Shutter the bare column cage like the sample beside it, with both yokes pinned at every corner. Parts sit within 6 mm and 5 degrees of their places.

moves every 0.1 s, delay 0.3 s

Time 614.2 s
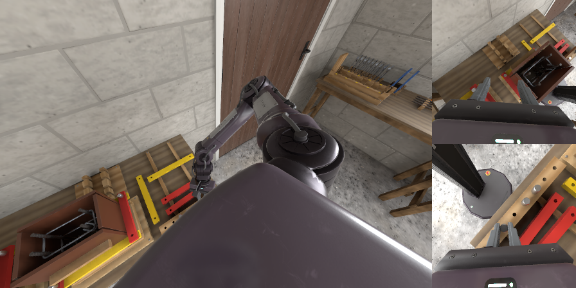C554 R487682302493593463402499517017e541567351 L336599255508587549599500483060e393534177

R481471489500507500500
R465473480500512500500
R456476474500514500500
R451479472500516500500
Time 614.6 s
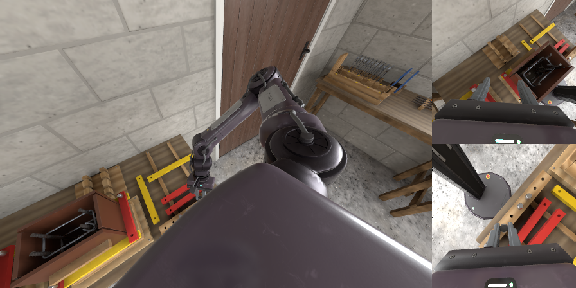C554 R485669301492593464402499520017e545560352 L335599255508587549599500483060e392534177

R450480470499517500500e455503496
R451481471499517500500
R451482472500517500500
R451484471500517500500
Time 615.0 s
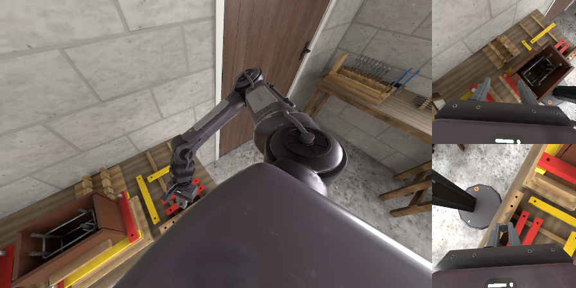C554 R465659289484593466409500542017e533561353 L336599255508587549599500483060e393534177

R450488471500518501500
R451493473500517501500e453506476
R458498476500515500500
R465500480500513500500
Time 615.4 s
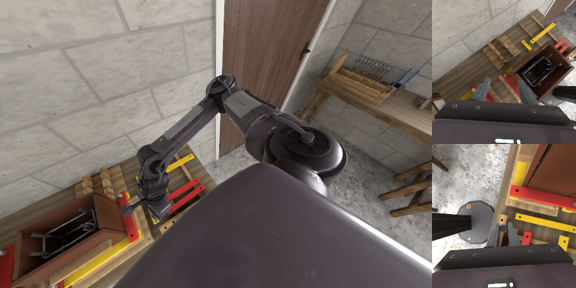C553 R442652277476593471423500564017e512563348 L336599255508587549599500483060e393534177

R476502486500509501500
R484501491500506501500
R490500494500504501500
R495500496500502500500
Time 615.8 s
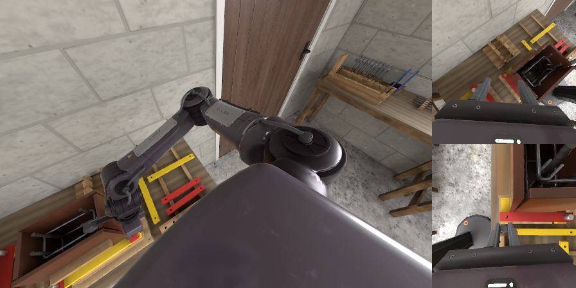C553 R425652267471593477438500579017e494566338 L336599255508587549599500483060e393534178

R498500499500501500500
hold
L502499500
hold
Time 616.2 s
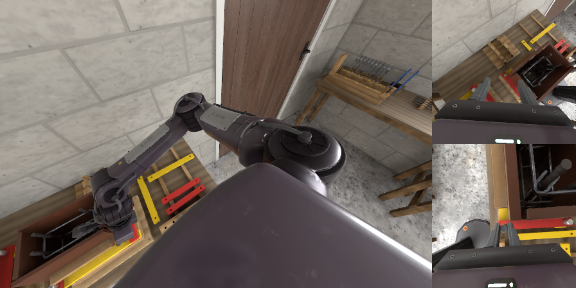C553 R420653264469593479443500582017e489568333 L336599255508587549599500483060e393534177

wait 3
R502499500
hold
hold
R502502501
R501506502
R501507502499501500500
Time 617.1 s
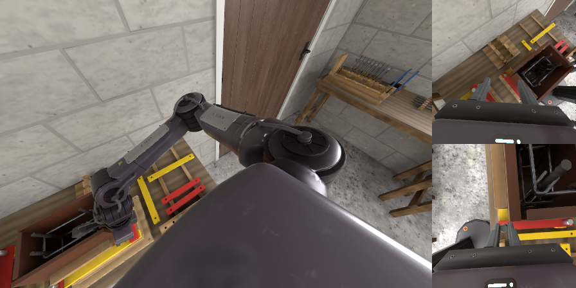C553 R420653264469593479443500582017e489568333 L336599255508587549599500483060e393534178

R501507500
R502507500
R502507499
R502505498
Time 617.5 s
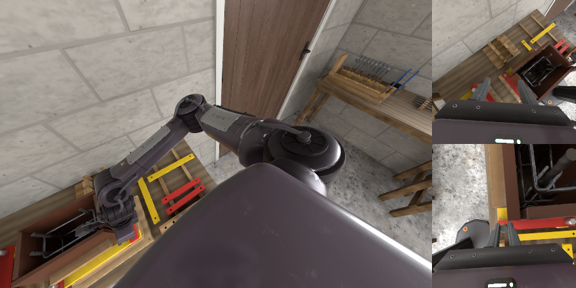C553 R420655265469593478443500582017e490569333 L336599255508587549599500483060e393534178

R502503497
hold
hold
hold
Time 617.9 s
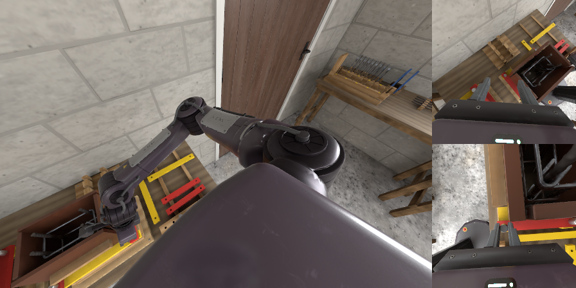C553 R420658264469593478443500582017e490571332 L336599255508587549599500483060e393534177

hold
R502499500
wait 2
R502502500e497498498
R502506500
R501507500
R501507500
R502507500
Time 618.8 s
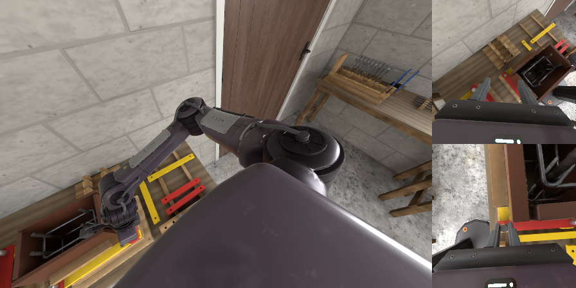C553 R420659264469593478443500582017e490571332 L336599255508587549599500483060e393534177

R502508500
R501509500
R501509500
R501507500501499500500
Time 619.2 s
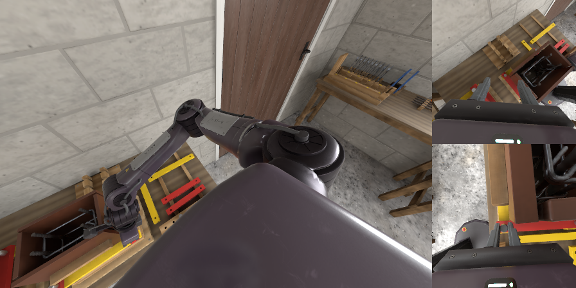C553 R420663264469593478443500582017e490573331 L336599255508587549599500483060e393534178

R501505500
hold
hold
hold
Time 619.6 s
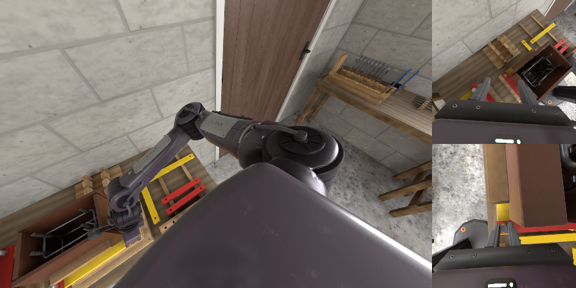C553 R420667264469593479443500582017e489575330 L336599255508587549599500483060e393534178

R501499501
hold
hold
hold
R502499500500500500511
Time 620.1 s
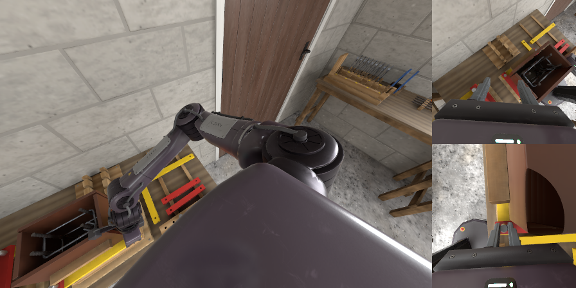C553 R420668264470593479443500582017e489575330 L336599255508587549599500483060e393534178

hold
hold
hold
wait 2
R505497503
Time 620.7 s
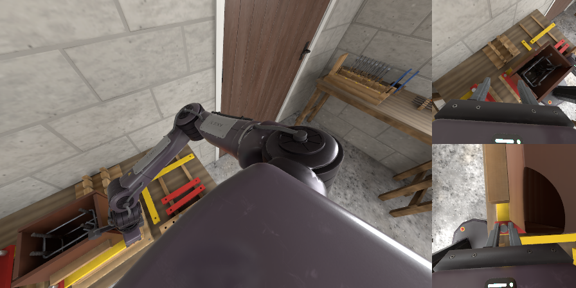C553 R420668264470593479443500582026e489575330 L336599255508587549599500483060e393534178

R511493507
R517490514500502500500
R521490522500505500500e518492518
R523494533501509499519e523492520
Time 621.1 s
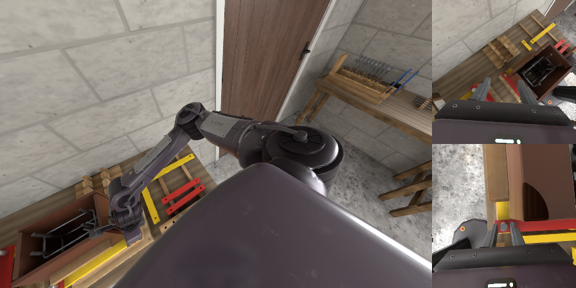C553 R421667265470593479443500582028e490575331 L336599255508587549599500483060e393534178

R526500545502514497500e528493521
R527506553502519495500e532496520
R526508556501521495500e532496517
R526509556501521495500
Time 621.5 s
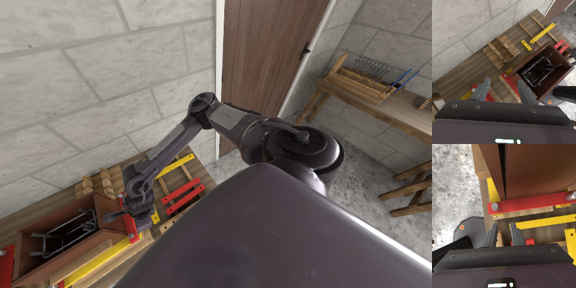C553 R430664277469593483452500588028e498572339 L336599255508587549599500483060e393534178

R525510557502521495500
R525510557501522495500
R526510557500522495500e526495508
R526510556500522494500
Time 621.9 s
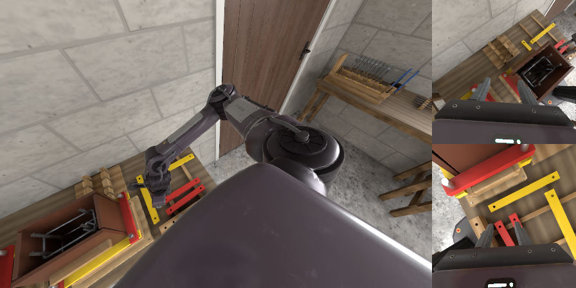C553 R441667301473596494481500598047e513570347 L336599255508587549599500483060e393534177

R525510556500522494500
R526511555499521495500
R525510555499521495500e514498502
R526510555498522495500e508498501
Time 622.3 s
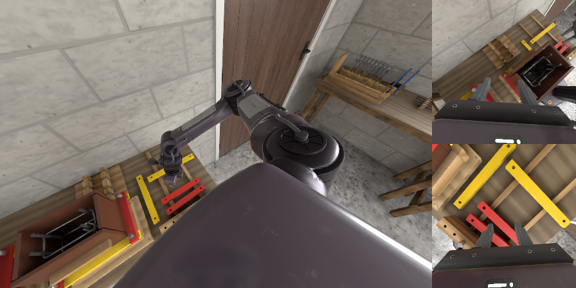C554 R452672326481598503515500599047e525568350 L336599255508587549599500483060e393534177

R525510555498522495500e505501500
R526511554498521495500e502504499
R525510553497521496500e497504499
R524509550497520497500e492503499
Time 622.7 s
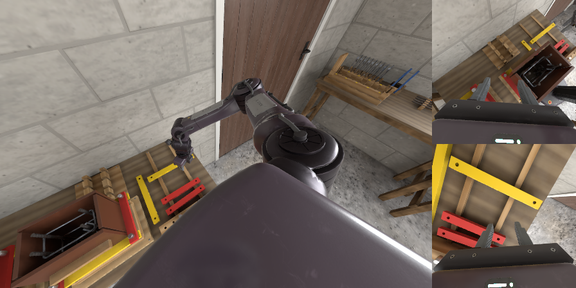C554 R463677351490599505547500588047e533568351 L336599255508587549599500483060e393534177

R522508545498518497500e488505498
R516506535498514498500e486508497
R511504522498510498500
R507502514499506499500
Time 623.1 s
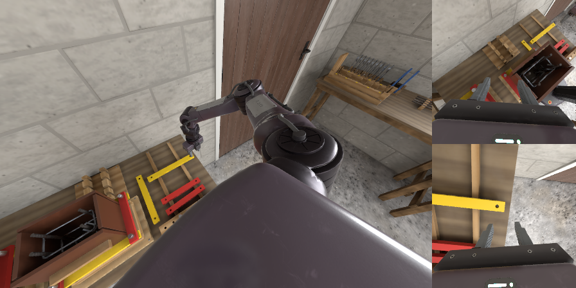C554 R474682374497600503572500569047e533569351 L336599255508587549599500483060e393534177

R505501508500504500500
R504500504
hold
R501499500
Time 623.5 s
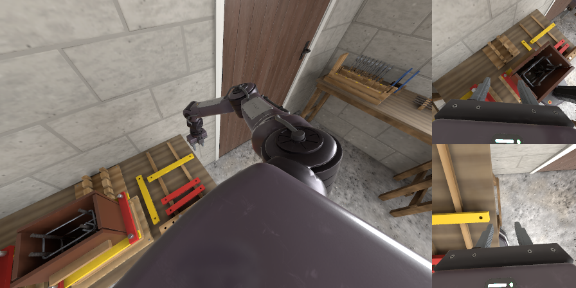C554 R478684384499600500581500559047e530571350 L336599255508587549599500483060e393534177

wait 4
R500499498
hold
hold
hold
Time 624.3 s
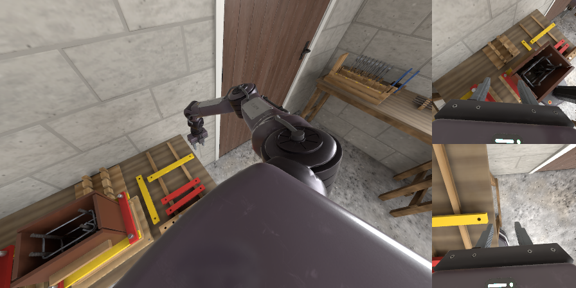C554 R478684384499600500582500558047e530571350 L336599255508587549599500483060e393534177

B501502500
B504509500
B508518500
B511527499
B514535499
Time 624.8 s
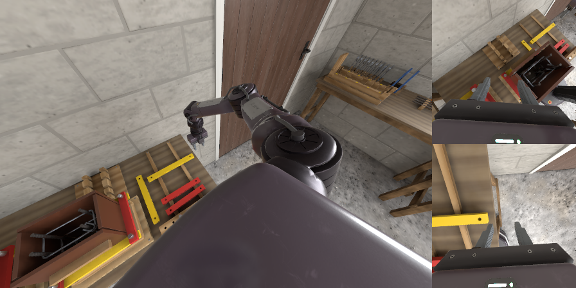C554 R478684384499600500582500558047e529571349 L336599255508587549599500483060e393534177

B518543499
B521549499
B522554498
B523557498
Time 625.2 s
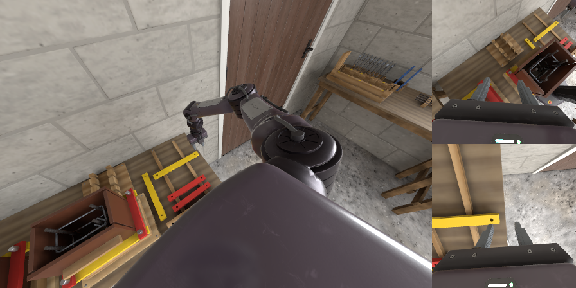C554 R477684384499600500582501558047e528571349 L335599254508587548599500483060e392534177

B525560499
B526562499
B526562498
B525560498
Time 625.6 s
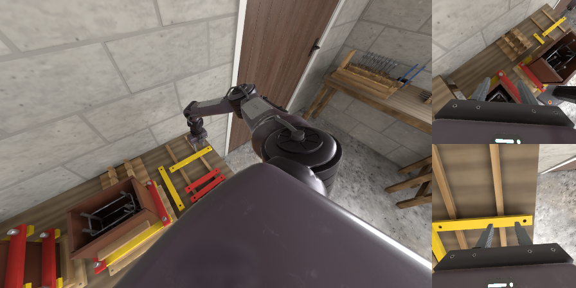C554 R478684384499600500582500558047e529571349 L336599255508587549599500483060e393534177

B524557499
B522554499
R503499500500500500500 B520549499
B517542499
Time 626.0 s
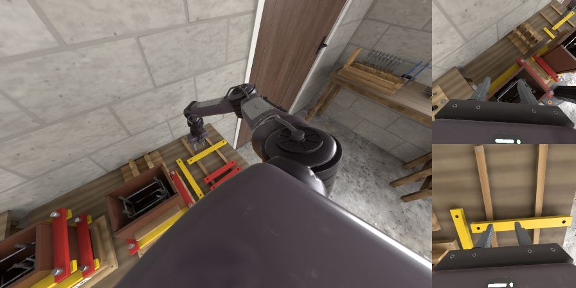C554 R478684384500600500582500558047e530571350 L336599255508587549599500483060e393534177

R502500500 B514534499
B511526499
B507518499
B504509499
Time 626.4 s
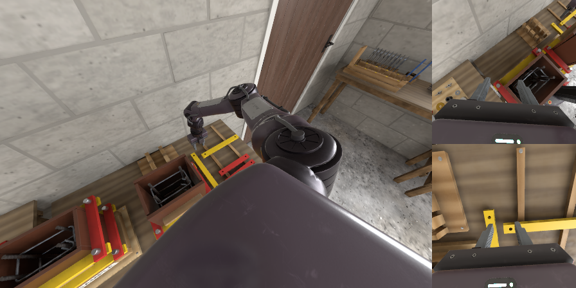C553 R479683385500600500582500558047e531571350 L336599255509587549599500483060e394534177

hold
hold
hold
hold
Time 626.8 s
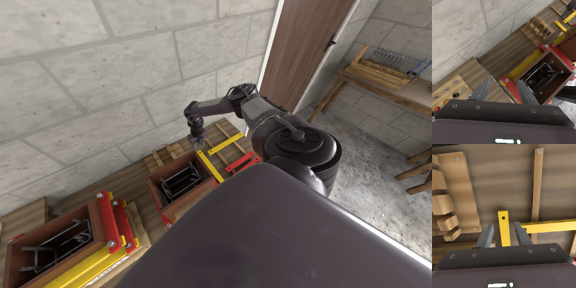C553 R479684385500600500582500558047e531571350 L336599255509587549599500483060e394534177

hold
R499507497
R498515496
R499515495500500499500
